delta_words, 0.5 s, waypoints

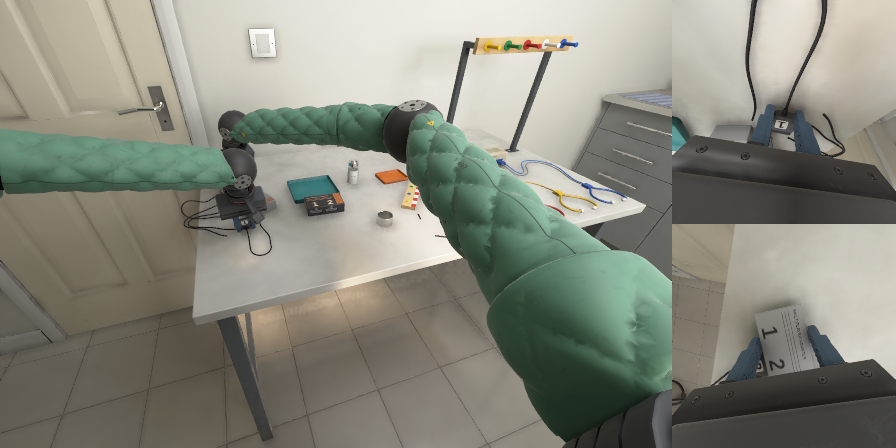R -333 458 879, -28 91 30, 74 0 68, 65. L -242 478 648, -14 94 31, -91 0 -42, 27. Camera 494, 0 59 81, 100 0 0

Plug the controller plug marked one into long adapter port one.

R right 0 close 10 L left 13 up 44 away 11 cw 5 close 27
